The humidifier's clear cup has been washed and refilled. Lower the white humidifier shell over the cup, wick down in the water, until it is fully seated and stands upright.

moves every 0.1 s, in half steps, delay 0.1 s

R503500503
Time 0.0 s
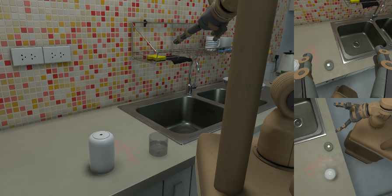C519 R536512416476553582593488535106t500437622i510562623m490562623e600484352

R499502502
R489508501499494497500
R470520500496486492500
R449534500492476487500
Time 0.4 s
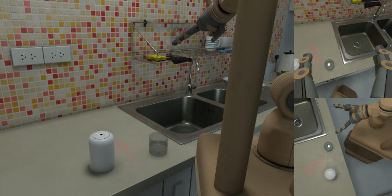C519 R534513416475554580592487538106t500437622i510562623m490562623e600483353

R430550495489468482500
R415566490487460481500
R406582485484454484500
R401594479481452487500
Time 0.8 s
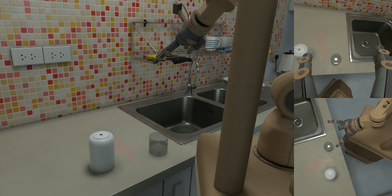C519 R517526414464564568577479560106t500437622i510562623m490562623e589480356

R401602475480452491500
R406608472480452497500
R414610473480456502500
R426606477481462506500
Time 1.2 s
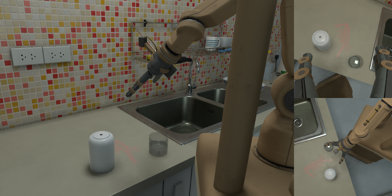C519 R495549408449575543551485585106t500437622i510562623m490562623e569480364

R439600481485468512500
R451592488489474515500
R463584492493482515500
R473572497495486513500
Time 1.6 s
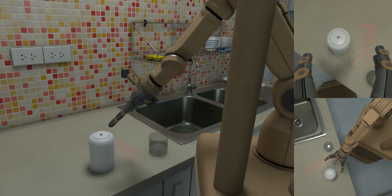C519 R482567404438574525533496594106t500437622i510562623m490562623e552487374

R485558501498490512500
R492544504501494509500
R497528503502498507500
R499514502
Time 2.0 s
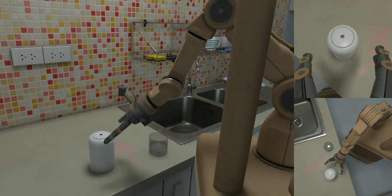C519 R477581404430569519526499597106t500437622i510562623m490562623e542496380

hold
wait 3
R503498503
R505498504
hold
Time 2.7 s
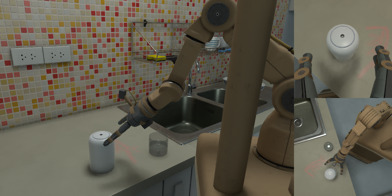C519 R477582404429568519526500597106t500437622i510562623m490562623e541497381

hold
R495514503t500502500i500499500m500499500
R487532506t500505500i500495500m500495500
R478546507
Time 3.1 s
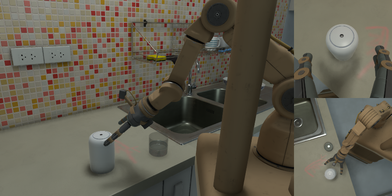C519 R477583405429568519526500597106t500437622i510562623m490562623e541498381

R470554509t500504500i500496500m500496500
R465554509t500504500i500496500m500496500
R466548512t500504500i500496500m500496500
R473536510i500496500m500496500
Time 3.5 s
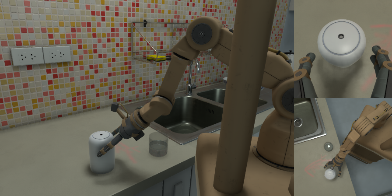C519 R470595406429568519526500597099t500443623i510557624m490557624e533509384

R481522506t500503500i500496500m500496500
R490510503i500496500m500496500
Rt500503500i500496500m500496500
Rt500503500i500496500m500496500
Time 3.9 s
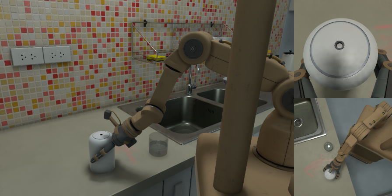C519 R465600408429568519526500597090t500447623i510551624m490551624e530516385

Rt500503500i500496500m500496500
Rt500503500i500496500m500496500
Rt500503500i500496500m500496500
Rt500503500i500496500m500496500
Rt500503500i500496500m500496500
Rt500499500i500496500m500501500
Ri500496500
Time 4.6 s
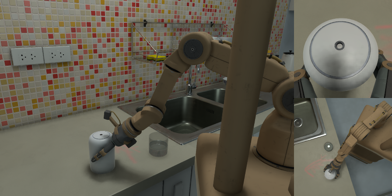C519 R465600408429568519526500597079t500451623i510543623m490545623e530516385

Rt500504500i500498500m500497500
Rt500512500i500493500m500491500
Rt500520500i500488500m500486500
Rt500519500i500485500m500485500
R504496501t500520499i500484499m500484499
R504484501
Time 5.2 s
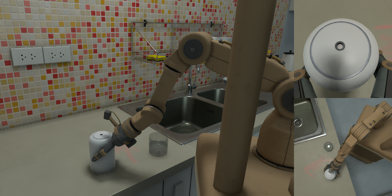C519 R465601408429568519526500597074t500454623i510543623m490544623e530516385

R501468503i500484499
R501450503
R502434501
R502428501
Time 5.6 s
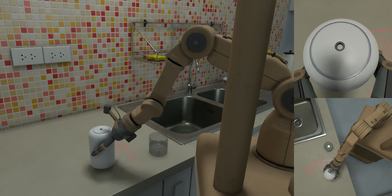C519 R465594408429568519526500597074t500454622i510542623m490544623e532511384

R502434501
R502450501
R504466501
R504482501
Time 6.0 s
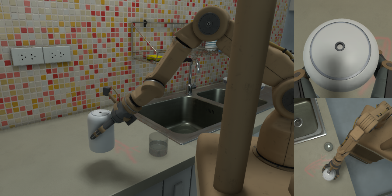C519 R465581408429568519526500597074t500454622i510542623m490544623e537502381

hold
hold
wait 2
R520498509
R542498520
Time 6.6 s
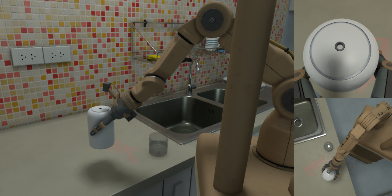C519 R465578408429568519526500597074t500454622i510542623m490544623e538500381

R567500531
R586502540
R595502545500502500500
R598502546
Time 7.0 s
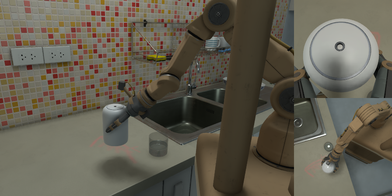C519 R478578414429568519526500597074t500454622i510542623m490544623e545497385

R598502546501502498500
R597504545
R587508542
R576510536
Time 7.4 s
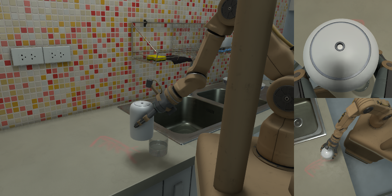C519 R497579422429568520527500596074t500454622i510542623m490544623e555494391

R556510528
R536510519
R518508508
R508502503500502500500
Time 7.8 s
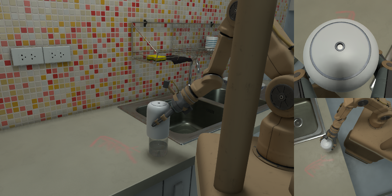C519 R512581429430568520527500596074t500454622i510542623m490544623e562495396

hold
hold
R502500501
R499504502501500498500
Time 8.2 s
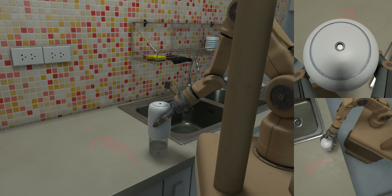C519 R512582429430568521528500596074t500454622i510542623m490544623e562495397

R499508502
R501510503
R502510501
R502510501
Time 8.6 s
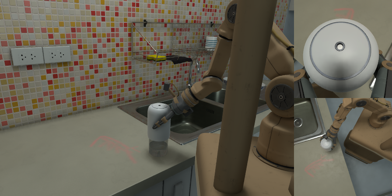C519 R512584430430569521528499596074t500454622i510542623m490544623e561496398

R502510501
hold
hold
hold
R503512499
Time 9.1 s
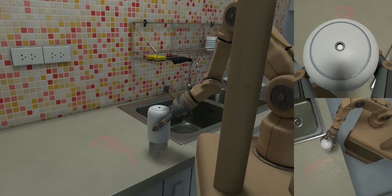C519 R512585430430569521528499596074t500454622i510542623m490544623e561497399

R503526499
R502536501
R504542501
R504542501
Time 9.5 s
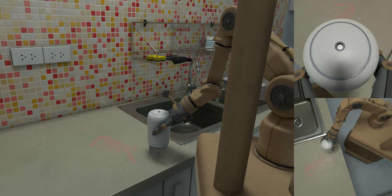C519 R512590430430569521528499596074t500454622i510542623m490544623e559501402

R502540501
R502532501
R503522499
R503510499
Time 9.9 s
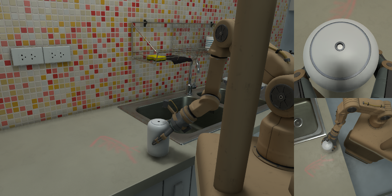C519 R512599430430569521528499596074t500454622i510542623m490544623e557509406

hold
hold
R502502501t500510500i500492500m500492500
Rt500499500i500500501m500500501
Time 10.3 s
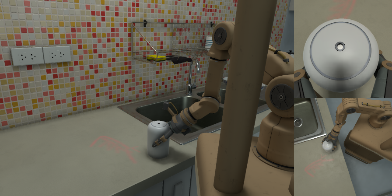C519 R512601430430569521528499596074t500454622i510542623m490544623e557510407

Ri500501500m500501500
Rt500499500i500501500m500502500
Rt500498500i500502500m500502500
R504498501t500498500i500503500m500503500
R513488498t500492500i500509500m500508500
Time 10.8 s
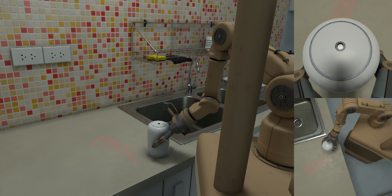C519 R512601430430569521528499596079t500452622i510544623m490546623e557510407

R525474494t500491501i500514500m500512500
R537456489t500490501i500514500m500513500
R549442487i500511500m500510500
R551432486t500494500
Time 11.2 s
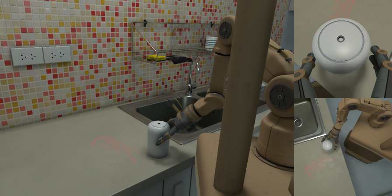C519 R517595428430569521528499596100t500442623i510557624m490558623e561504405

R549428487t500496499i500502500
R542434489
R532444492
R523460495
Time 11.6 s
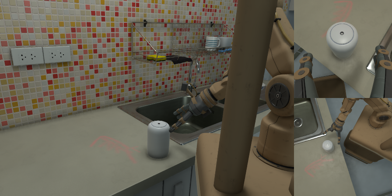C519 R527581425430569521528499596106t500437622i510563624m490563623e571492395

R516472497
hold
R504496501
hold
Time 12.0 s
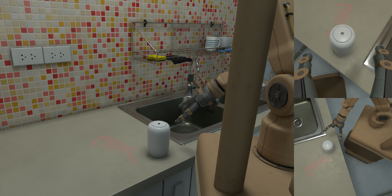C519 R530574424430569521528499596106t500437622i510563624m490563623e574487389

hold
hold
hold
hold
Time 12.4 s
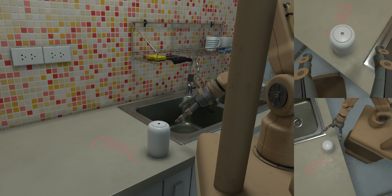C519 R530574424430569521528499596106t500436622i510563624m490563623e574487390

hold
hold
hold
hold
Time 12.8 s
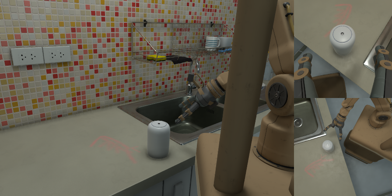C519 R530574424430569521528499596106t500436622i510563624m490563623e574487390

done
